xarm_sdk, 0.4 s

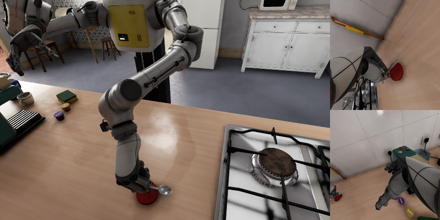R 645 -77 270, 32 67 -67, 87 -48 -6, 104, tips 9 -10 133, 25 112 135, 7 113 135, -11 113 131. L 839 397 43, -9 48 -87, -98 -18 0, 0, tips 17 -42 134, 18 -59 136, 7 -49 68, -11 -47 61. Camera 1039 549 488, -72 -30 -62, -33 94 -7
right.set_servo_cartesian([645.0, -77.2, 269.5, -175.0, -47.9, 57.3])
right.set_gripper_position(850)
right.move_thumb(8.8, -9.9, 133.1)
right.move_index(24.9, 112.2, 134.9)
right.move_middle(6.5, 112.7, 135.4)
right.move_ring(-11.4, 113.1, 131.4)
left.set_servo_cartesian([839.2, 397.3, 42.8, 179.8, 29.1, -79.9])
left.set_gripper_position(0)
left.move_thumb(17.2, -42.3, 134.2)
left.move_index(18.1, -59.0, 135.7)
left.move_middle(6.8, -48.6, 68.1)
left.move_ring(-10.6, -46.6, 60.9)

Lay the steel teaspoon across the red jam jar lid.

right.set_servo_cartesian([645.3, -77.3, 269.3, -175.1, -47.9, 57.4])
left.set_servo_cartesian([839.8, 396.0, 27.2, 179.8, 29.1, -79.9])
left.move_thumb(18.4, -49.5, 131.9)
left.move_index(19.4, -51.1, 133.0)
left.move_middle(6.8, -48.5, 68.9)
left.move_ring(-10.6, -45.8, 61.7)
